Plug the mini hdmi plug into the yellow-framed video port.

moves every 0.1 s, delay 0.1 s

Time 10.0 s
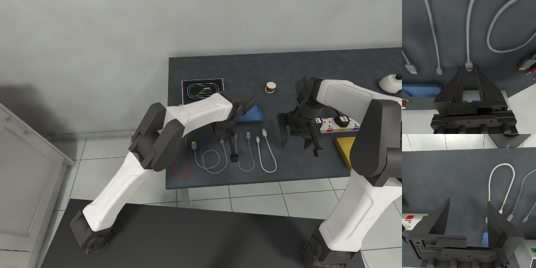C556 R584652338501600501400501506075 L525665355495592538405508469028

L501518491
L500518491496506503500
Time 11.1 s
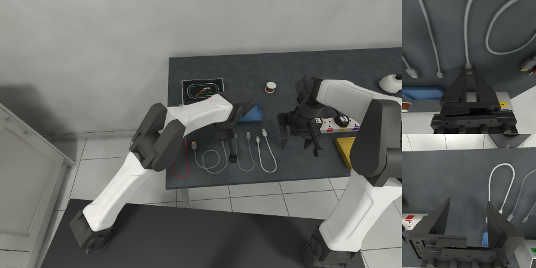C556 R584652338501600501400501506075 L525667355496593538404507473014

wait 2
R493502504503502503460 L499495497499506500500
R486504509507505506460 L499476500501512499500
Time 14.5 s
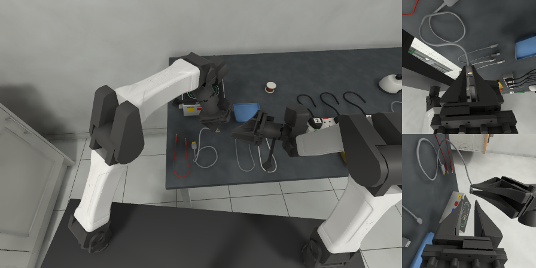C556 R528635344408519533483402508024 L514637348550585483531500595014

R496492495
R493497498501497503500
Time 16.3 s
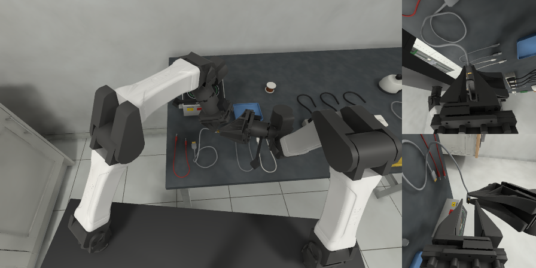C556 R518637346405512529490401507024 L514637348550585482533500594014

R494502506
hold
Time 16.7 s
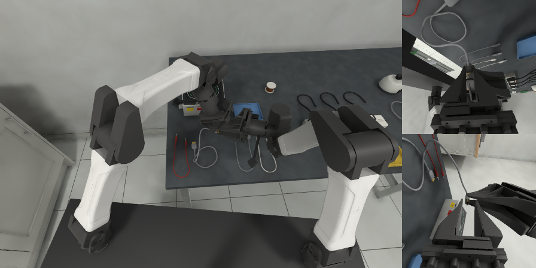C556 R516637347405512530490401506024 L514637348550585482533500594014

R501503503499500501500
R504504503499499501500
hold
R504504503
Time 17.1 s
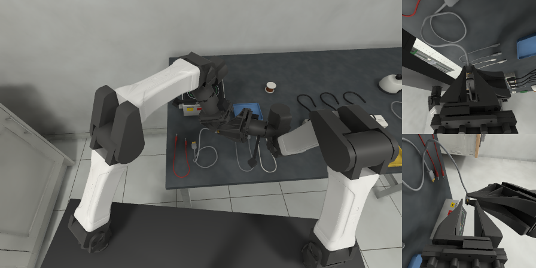C556 R517637347405512530490401507024 L514637348550585482533500594014

hold
hold
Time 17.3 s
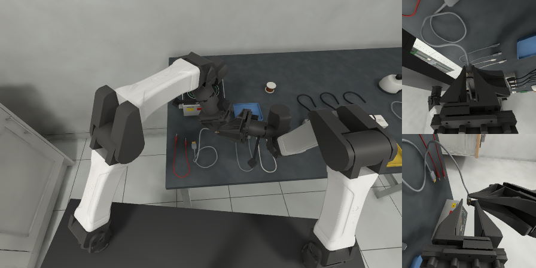C556 R517638347405512529490401507024 L514637348550585482533500594014

hold
R503500504
R504500504
R504500504500500501500
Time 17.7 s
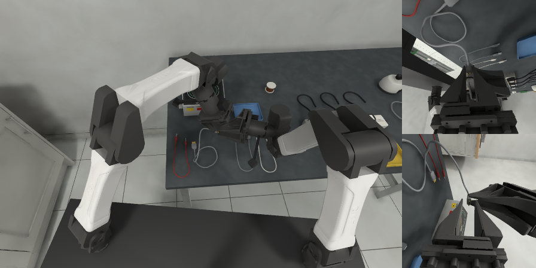C556 R517637347405512529490401507024 L514637348550585482533500594014

hold
hold
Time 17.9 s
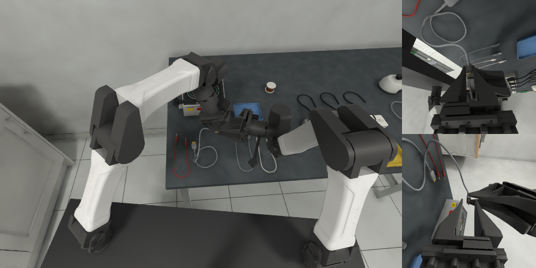C556 R517637348405512529490401507024 L514637348550585482533500594014

hold
R501501503500500501476
hold
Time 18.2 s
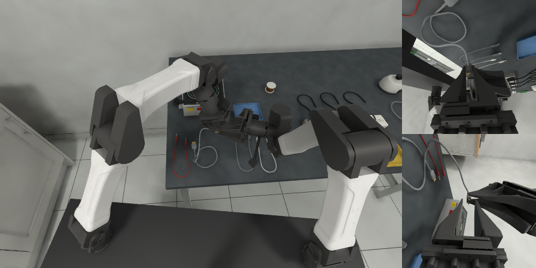C556 R518637348405512530490401507024 L514637348550585482533500594014

hold
hold
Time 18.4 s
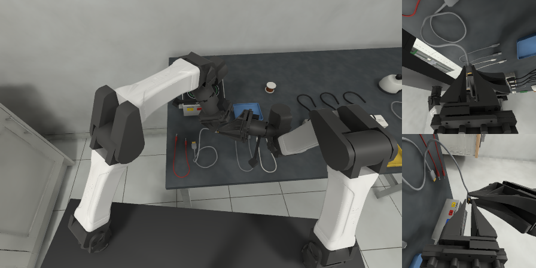C556 R518637348405512530490401507002 L514637348550585482533500594014

hold
hold
L500504501498501500528
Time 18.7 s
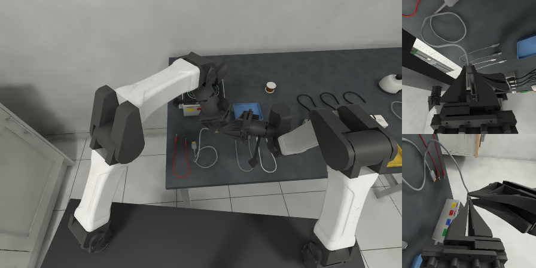C556 R518637348405512530490401508001 L514637348550585482533500594014

hold
L500504500
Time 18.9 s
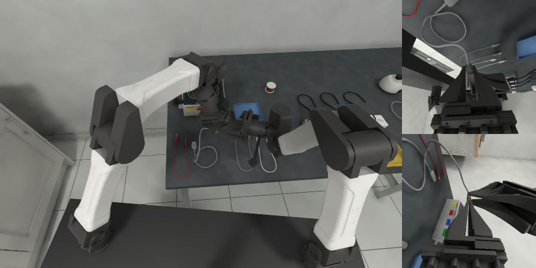C556 R518637348405512530490401508001 L514637348550585482533500594026

hold
L499498501499500496500
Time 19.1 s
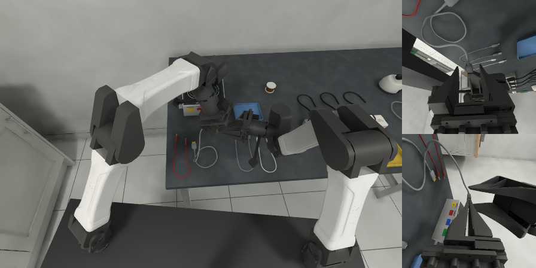C556 R518637348405512530490401508001 L514637348549585482533500594042

R501500503503499500500 L499493502500500492500
R500497503511499497500 L498489502498501487500
R498494503523498493500 L496487502497501483500
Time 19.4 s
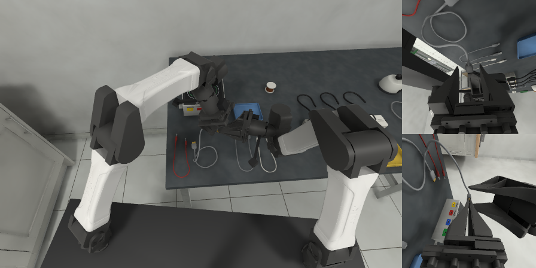C556 R518637348405512530490401508001 L514637348550585482533501594042

R499496500538496488500 L497479504497501478500
R500498496553494483500 L500473505498501475500
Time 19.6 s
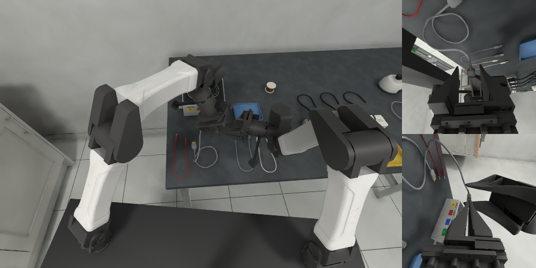C556 R518638348405511530489401504001 L513639348552583479532503595042

R501496497565492479500 L502474503498502476500
R501497497574491477500 L504477501499502478500
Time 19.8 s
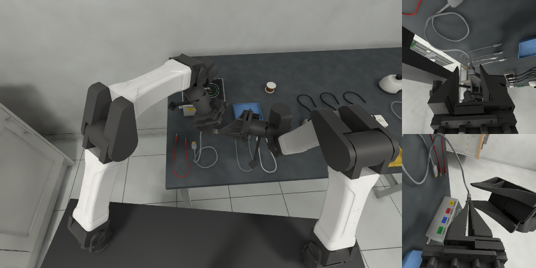C556 R517638347405512529485402490001 L511637348558578478531503595042

R500501496577490475500
R500504497580490474500 L506485499
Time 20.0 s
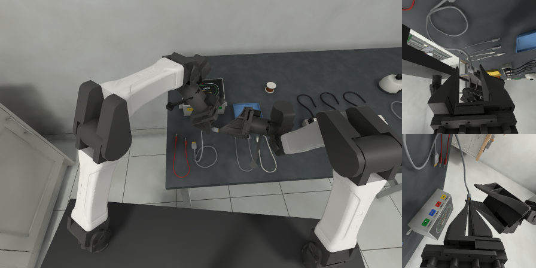C556 R518636347405511530478410463001 L511635349565573477531502595042

R500503500582491473500
R500500502584492474500
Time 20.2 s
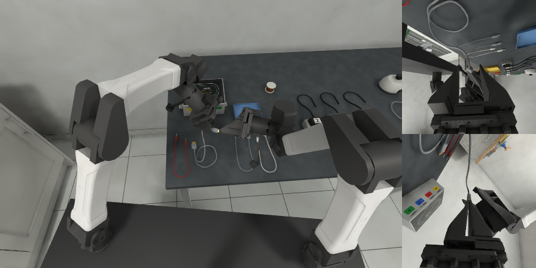C556 R517636346405511529472428436001 L511635349568569476532502595042

R500498504585492474500
R501497505586492474500 L502488501502501495500
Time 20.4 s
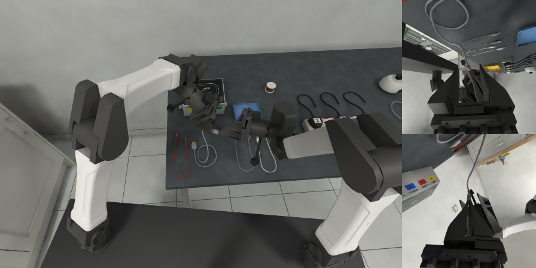C556 R517637346405511529469455416001 L512634349569568476532501595042

R501495506587491474500
R502493506588491474500
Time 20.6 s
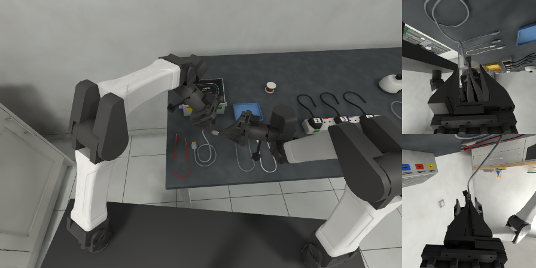C556 R517638345405512528470487406001 L512634349570567476532501595042

R502496506587490474500
R502500506586490474500
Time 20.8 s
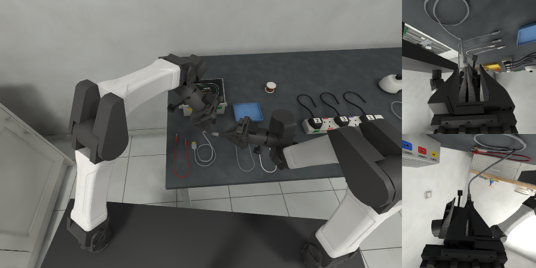C556 R517639345405513528475520405001 L512634348570567475533501595042

R501500506585490474500
R501499506584490475500
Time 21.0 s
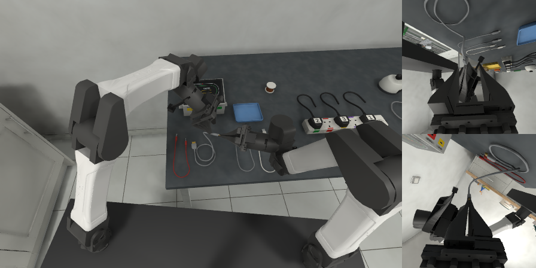C556 R518640345405513528483552416001 L512634348570567475533501595042

R500500505576491477500
R500498504566492480500
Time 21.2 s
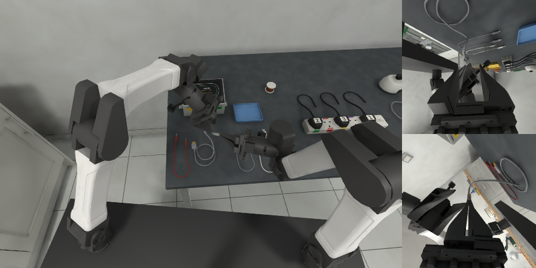C556 R518641345405514528492577437001 L512634348570567475533501595042

R500493503551494486500
R499491503537496491500
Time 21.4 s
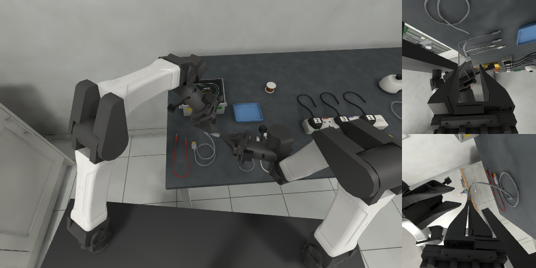C556 R518642346405515528502592460001 L512634348570567475533501595042

R499492501
hold
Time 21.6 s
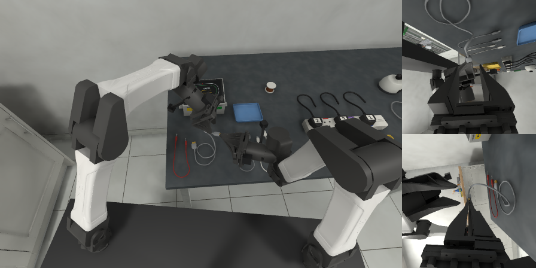C556 R518641346405514529508597479001 L512634348570567475533501595042

hold
hold
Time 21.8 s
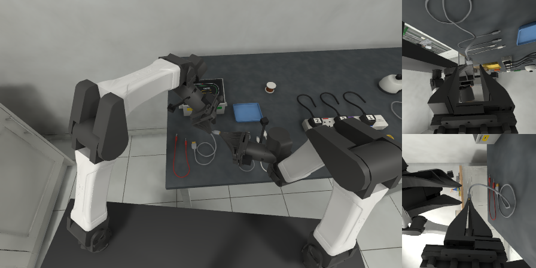C556 R518640347405513529510599487001 L512634348570567475533501595042

hold
hold
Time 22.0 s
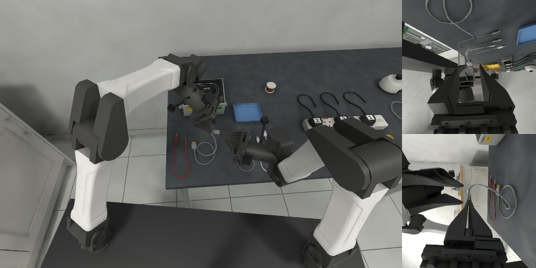C556 R518639347405513529510599490001 L512634348570567475533501595042

L502502498500499500488
L504514496498498503500
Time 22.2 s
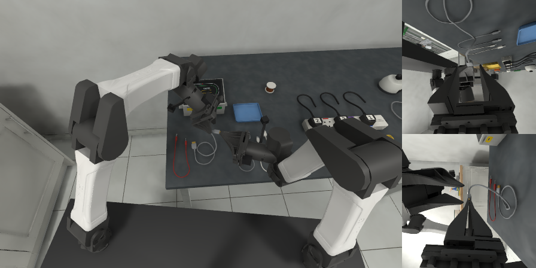C556 R518639347405512529510599491001 L512634348570567475533501595042

L508519496497496503500
L512522496496494504500
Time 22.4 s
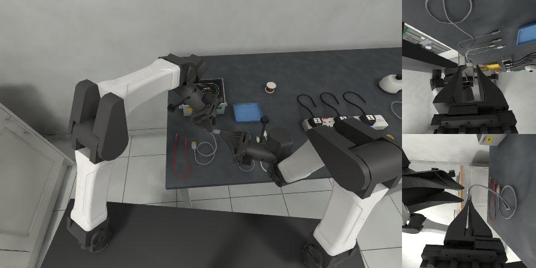C556 R518639347405512529510599491001 L512634348570567475533501595030

L513521498497493504500
L514519499
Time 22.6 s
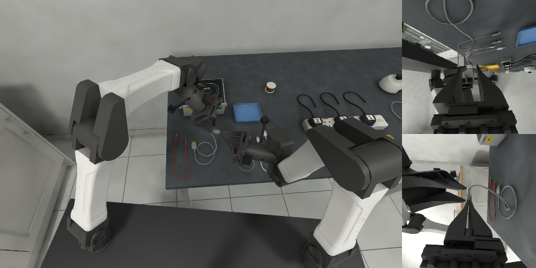C556 R518639347405512529510599491001 L513636348570567475531503595030

L511517500498495503500
hold
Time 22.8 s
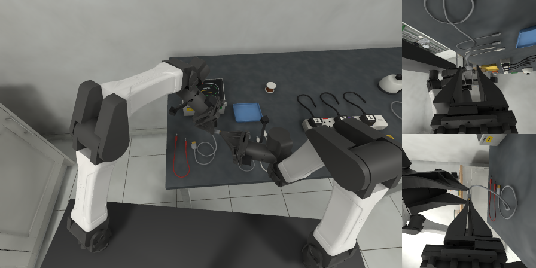C556 R518639347405512529510599491001 L515637347570567476529503596030

hold
hold
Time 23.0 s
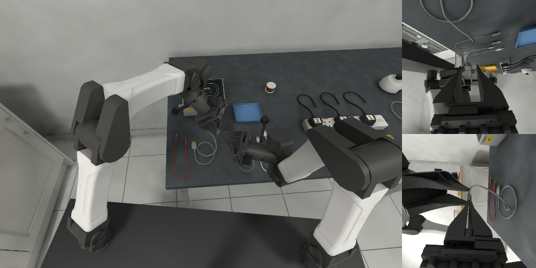C556 R518639347405512529510599491001 L517637347570567477528503596030

L499517498498498504500
L497519497497499504500
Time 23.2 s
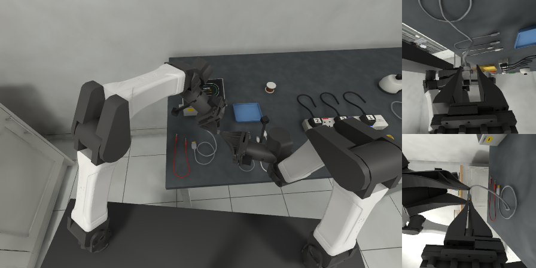C556 R518639347405512529510599491001 L517637348571567478527503596030

hold
L498517497
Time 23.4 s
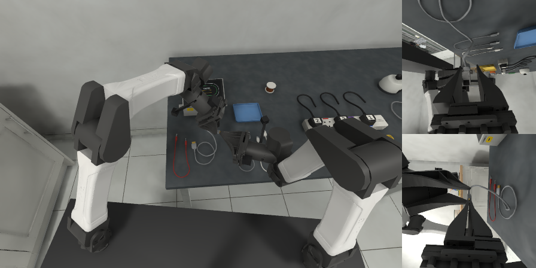C556 R518639347405512529510599491001 L517637348571567478527503596030

hold
hold
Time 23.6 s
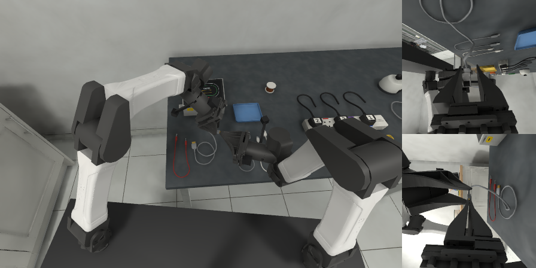C556 R518639347405512529510599491001 L517638348570568478527504596030

hold
hold
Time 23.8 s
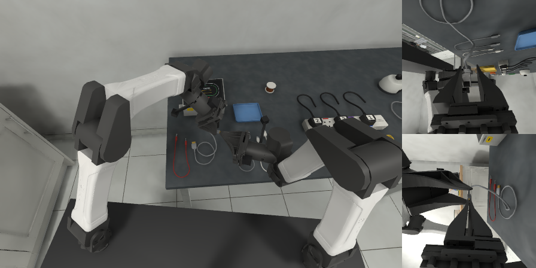C556 R518639347405512529510599491001 L517638348570568478527504596030

L499513498498499503470
hold
hold
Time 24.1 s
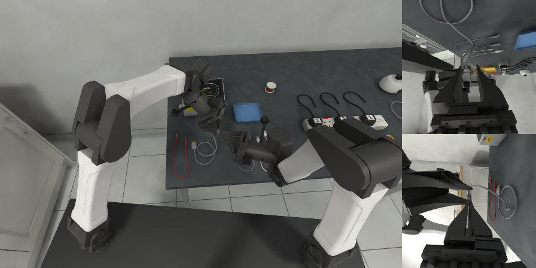C556 R518639347405512529510599491001 L517638348570568478527504596023

hold
hold
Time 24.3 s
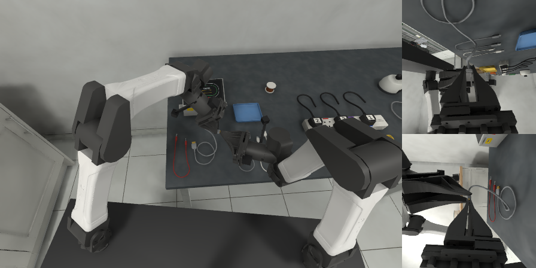C556 R518639347405513530510599491001 L517638347570568477527505596014

hold
R499506497500499499523
R499507497
R499508497
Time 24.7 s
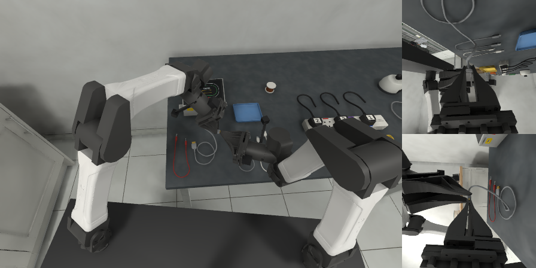C556 R518639347405513530510599491010 L517638347570568477527505596014

R501507496
R513502495
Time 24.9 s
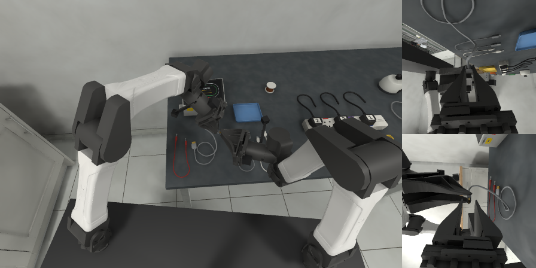C556 R518639347405513530510599491024 L517638347570568478526504596014

R526495496499501500500 L499513499
R535492509493506501500
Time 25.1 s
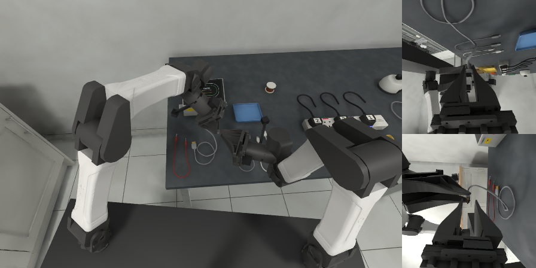C556 R518640347406513530511599491024 L517638347570568478526504596014

R540489527486513501500 L498512500
R538490541479518501500 L496506503499493502500
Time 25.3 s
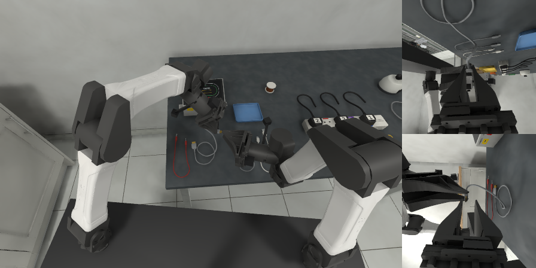C556 R522640347406514531511599489024 L517638347570568478526504596014

R535496548471521501500 L493500506500486501500
R535503552466524501500 L489501510499476501500
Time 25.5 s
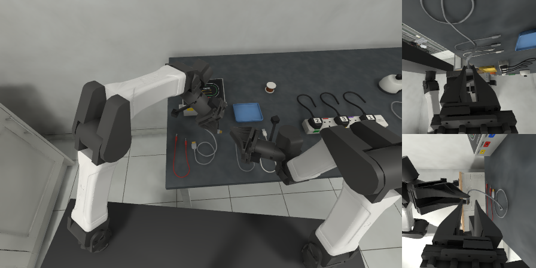C556 R528638351408515536510598485024 L517638347570568478526505596014

R539512550461527501500 L487499513500467501500
R542526544457529501500 L489493518502461499500
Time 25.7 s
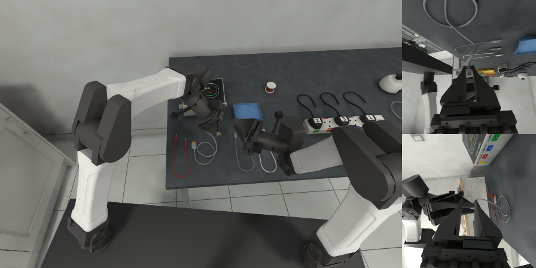C556 R531636358411517542507597476024 L515642347569569479521508597014

R544537537454530500500 L492491523504456498500
R547539531454531500500 L492494527504453498500
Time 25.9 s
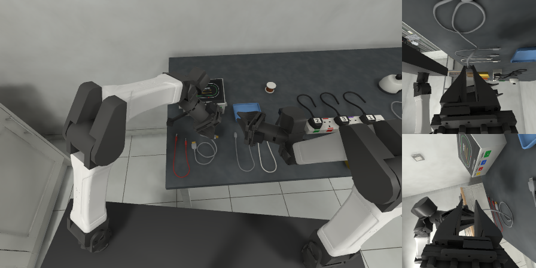C556 R535636365415523548503592462024 L513643346570570486509511599014

R549538525454532500500 L491498528503451499500
R551537519455533500500 L490500528502450499500
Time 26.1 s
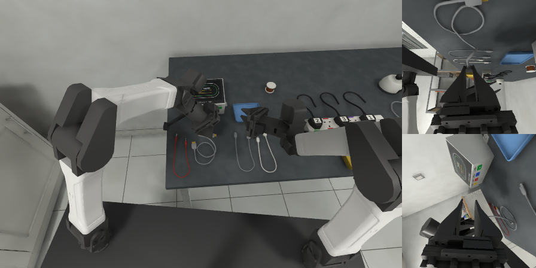C556 R540638371421530553498585448024 L511643347571571499492510599014

R552536513456533500500 L489500528501449499500
R553534505457534500500 L488499528502449499500
